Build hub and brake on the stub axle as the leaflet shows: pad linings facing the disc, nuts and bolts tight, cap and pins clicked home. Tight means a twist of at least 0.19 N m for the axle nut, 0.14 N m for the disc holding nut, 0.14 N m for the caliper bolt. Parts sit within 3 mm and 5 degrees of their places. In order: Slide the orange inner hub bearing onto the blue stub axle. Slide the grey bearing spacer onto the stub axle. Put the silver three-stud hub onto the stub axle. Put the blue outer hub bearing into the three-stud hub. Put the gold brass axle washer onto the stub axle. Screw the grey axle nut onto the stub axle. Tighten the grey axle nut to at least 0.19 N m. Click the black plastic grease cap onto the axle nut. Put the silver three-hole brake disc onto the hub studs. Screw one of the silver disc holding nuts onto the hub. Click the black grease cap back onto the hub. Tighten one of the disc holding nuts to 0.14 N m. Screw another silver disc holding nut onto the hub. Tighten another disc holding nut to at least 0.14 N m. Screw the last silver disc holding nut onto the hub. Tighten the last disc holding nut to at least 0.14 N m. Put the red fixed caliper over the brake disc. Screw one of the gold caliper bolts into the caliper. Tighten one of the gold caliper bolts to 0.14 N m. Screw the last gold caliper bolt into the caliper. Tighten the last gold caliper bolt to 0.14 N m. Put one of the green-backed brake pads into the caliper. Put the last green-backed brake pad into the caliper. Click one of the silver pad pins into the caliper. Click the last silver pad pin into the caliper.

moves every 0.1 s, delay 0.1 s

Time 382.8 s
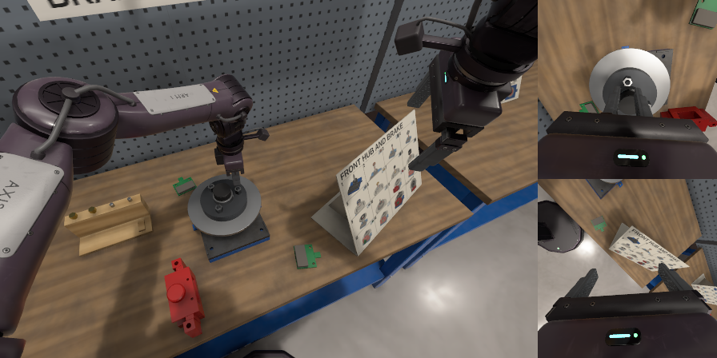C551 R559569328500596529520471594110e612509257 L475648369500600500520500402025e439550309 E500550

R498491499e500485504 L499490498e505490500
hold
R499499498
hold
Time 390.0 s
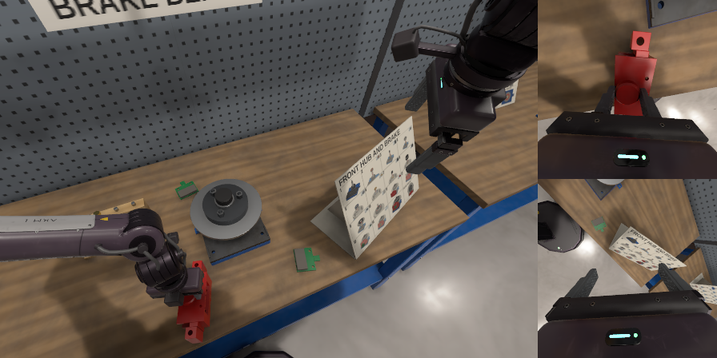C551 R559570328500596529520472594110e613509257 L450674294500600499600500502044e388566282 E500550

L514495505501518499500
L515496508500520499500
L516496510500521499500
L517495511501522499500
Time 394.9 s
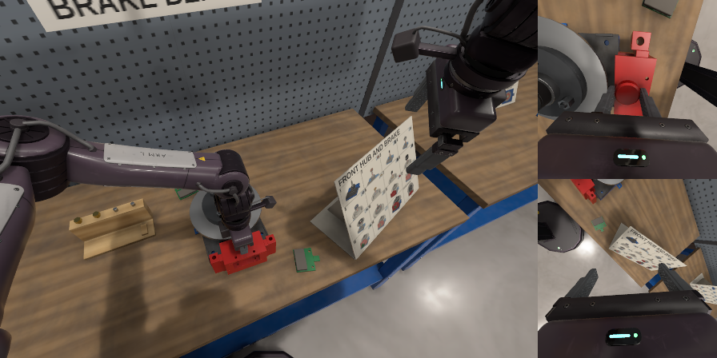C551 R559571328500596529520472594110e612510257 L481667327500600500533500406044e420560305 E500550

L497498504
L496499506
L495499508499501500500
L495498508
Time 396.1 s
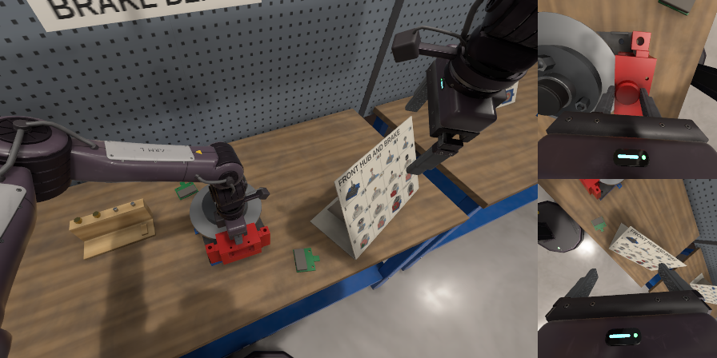C551 R559571328500596529520472594110e612510257 L476669335500600500533500405044e420560305 E500550

L497495501500497500500
L498496501499497500500
L498496502499498500500
L497495503500498501500
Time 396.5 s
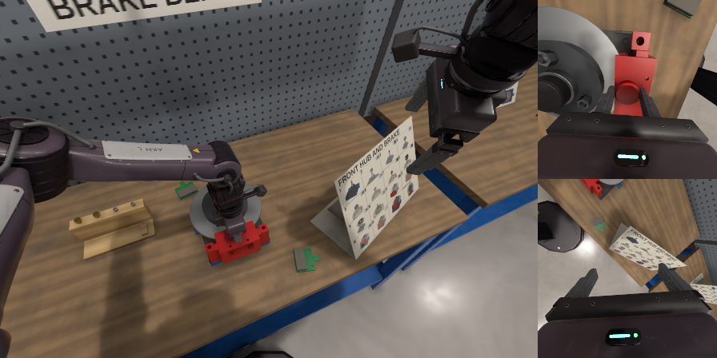C551 R559571328500596529520472594110e612510257 L475669336500600499537499407044e420560305 E500550

L497495505
L497495506
L497496507
L497496506
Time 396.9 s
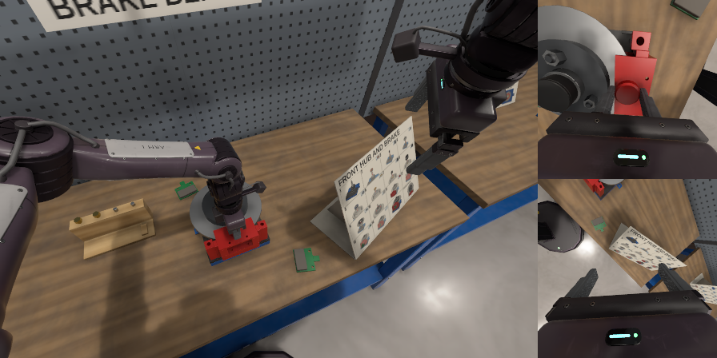C551 R559571328500596529520472594110e612510257 L474669339499600499538500407044e421560305 E500550

L497497505500500499500
L499499501
L499500499
hold
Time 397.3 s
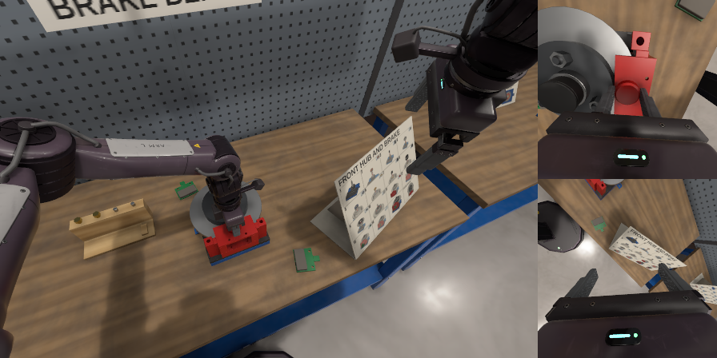C551 R559571328500596529520471594110e612510257 L474669341500600500538500407044e422561306 E500550

hold
hold
L499496499
hold
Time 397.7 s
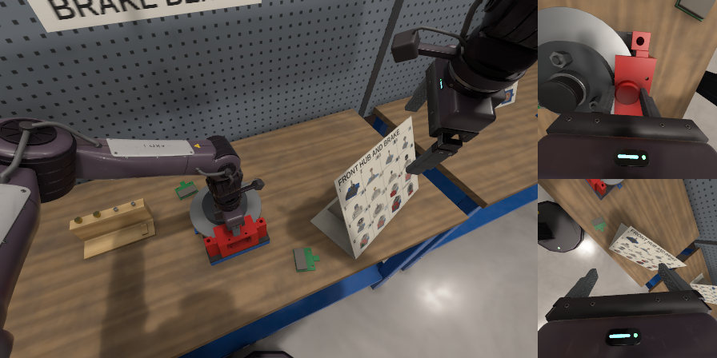C551 R559571328500596529520472594110e612510257 L474669341500600500538500407044e421561306 E500550

hold
hold
L499495498
hold
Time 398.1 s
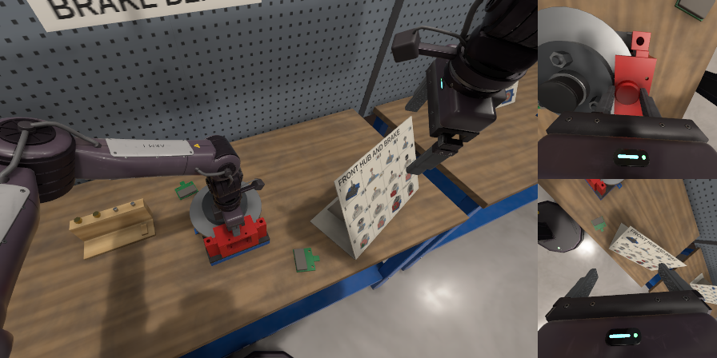C551 R559571328500596529520472594110e612510257 L474669341500600500538500407044e421561305 E500550

hold
hold
L500495499500500500510
L500500499
L500502499
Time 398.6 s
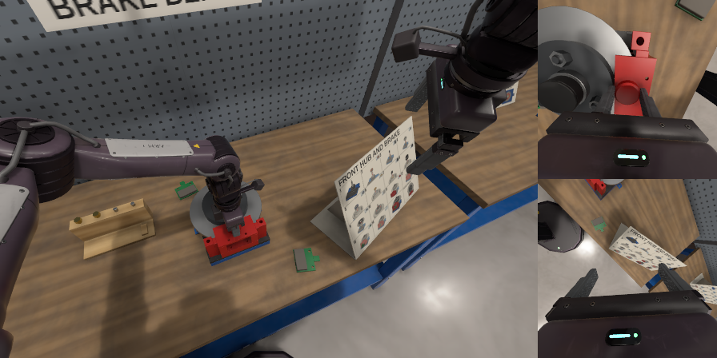C551 R559571328500596529520472594110e612510257 L474669341500600499538500407044e422561305 E500550

L499503499
hold
hold
hold
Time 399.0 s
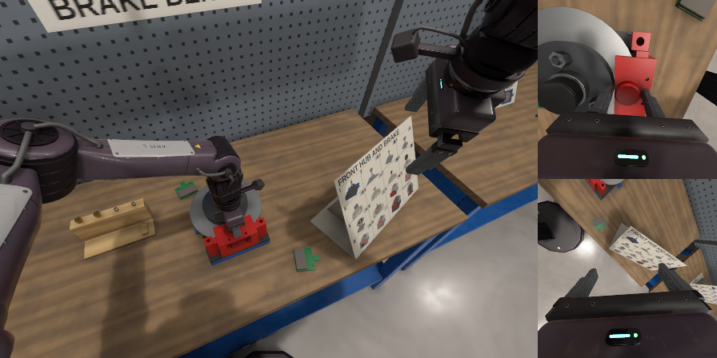C551 R558571328500596529520472594110e612510258 L474670342500600500538500407054e422561306 E500550

hold
L499492498
L498482498
L493474499500498500500
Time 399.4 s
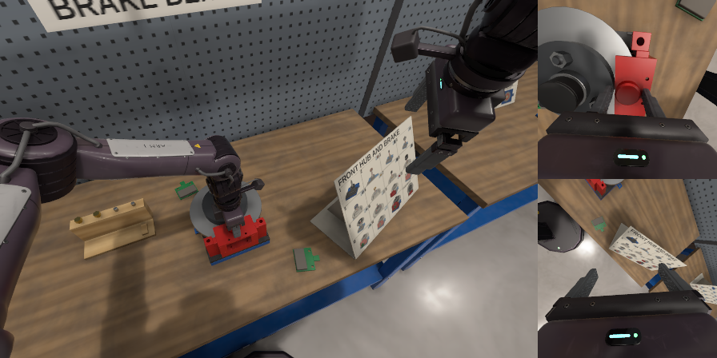C551 R559571328500596529520472594110e612510257 L474667342500600500538500407054e421559306 E500550

L484472500501494500483
L464481502502486501500
L446493504502478501500
L438499506502475500500
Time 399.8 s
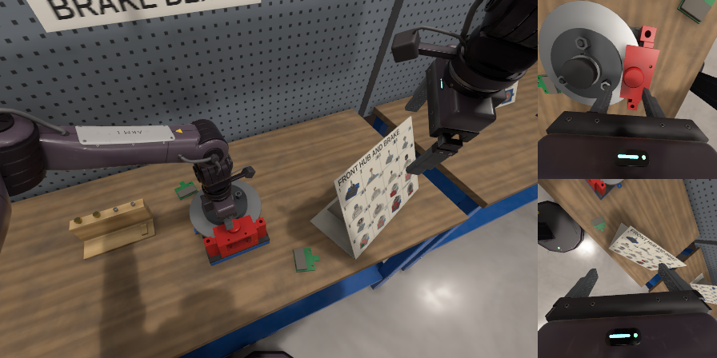C551 R558571328500596529520472594110e612510257 L462658343499600502552502414054e408555301 E500550

L436499506503474500500
L436498506504474500500
L438498506504474500500
L439498506503474500500e477499479
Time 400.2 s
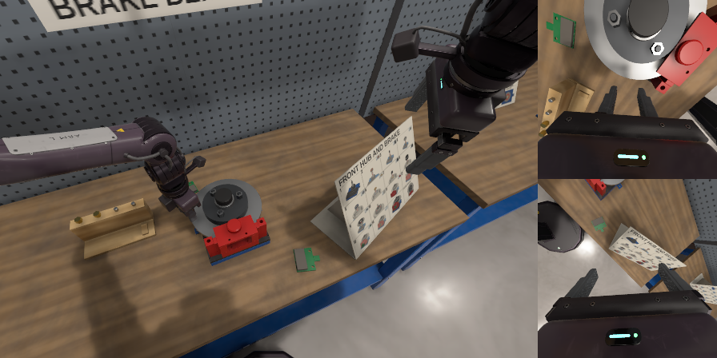C551 R559571328500596529520472594110e613510257 L435658346498600506581505442037e393555290 E500550

L439498506503475500500e481498480
L438498506504475500500e483499481
L438498506504474499500
L438498506504474498500
